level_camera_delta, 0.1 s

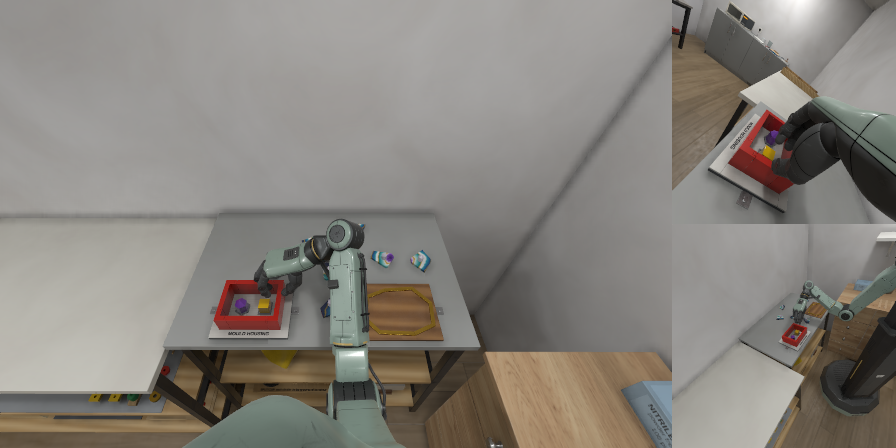R -159 667 415, -27 96 -2, -96 -27 -2, 24, tips 19 34 148, 31 78 150, 8 78 149, -13 50 70. Base. Head 56 45. Camera 778, 0 71 71, 100 0 0

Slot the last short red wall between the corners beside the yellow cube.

R500465500500500500519t501489500i500511500m500511500r500499507 B500500500
